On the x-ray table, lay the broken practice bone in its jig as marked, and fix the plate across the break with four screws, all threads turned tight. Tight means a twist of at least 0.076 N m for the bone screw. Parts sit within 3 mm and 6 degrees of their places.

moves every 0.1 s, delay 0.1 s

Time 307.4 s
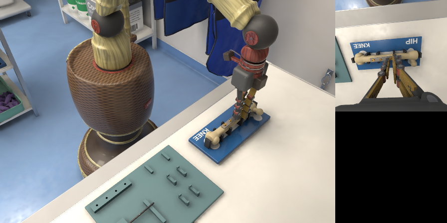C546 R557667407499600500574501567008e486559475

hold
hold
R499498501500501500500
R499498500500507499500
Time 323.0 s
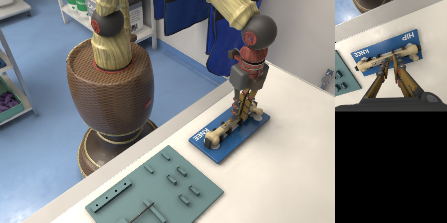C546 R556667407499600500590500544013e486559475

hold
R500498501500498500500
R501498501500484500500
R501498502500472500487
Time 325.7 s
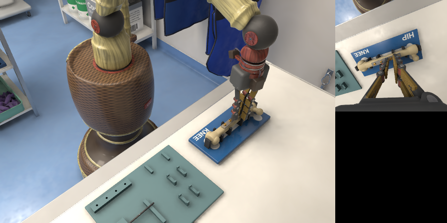C546 R556667407499600500590501544013e486559475

R500498501
hold
hold
hold
R499496501
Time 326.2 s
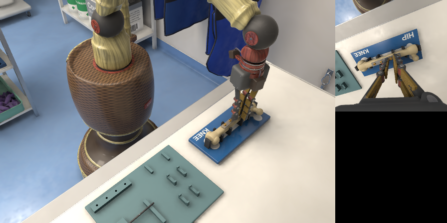C546 R557667407498600500590501544013e486559475

R499494501
R499494501
R499495500500504499500
R498497500500523499500
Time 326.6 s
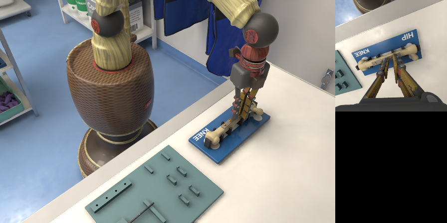C546 R557665407499600500590501544013e486558475

R497498500500544500500
R496498501500555500500
R496498501500557500500
R496498502500557500500
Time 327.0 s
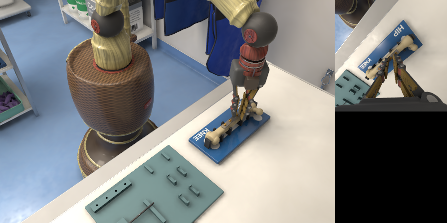C546 R556665407499600500598501482013e485558475

R496499502500557500500
R497498502499557500500
R498498503499557500500
R498498504500557499500
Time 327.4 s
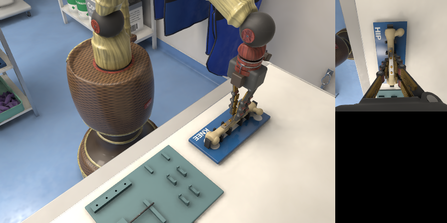C546 R554665407499600500553501415013e484557476

R498499504500553499500
R499499502500534500500
R500499501500513500500
R500500501
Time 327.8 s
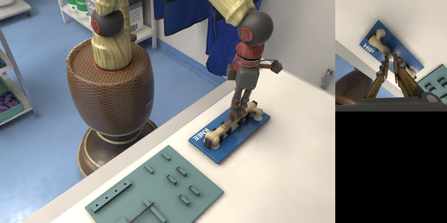C546 R554665408499600500494500400013e484557476

R499501501
R499501501
R499501501
hold
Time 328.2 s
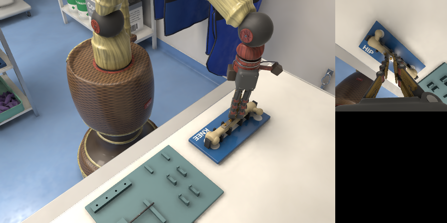C546 R554666408499600500494500400013e484557476

hold
hold
R499498500500500500487
R499499500
hold
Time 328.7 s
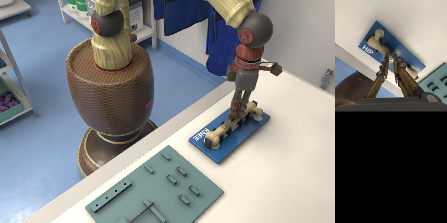C546 R554666408499600500494500400013e484557476

hold
hold
hold
hold
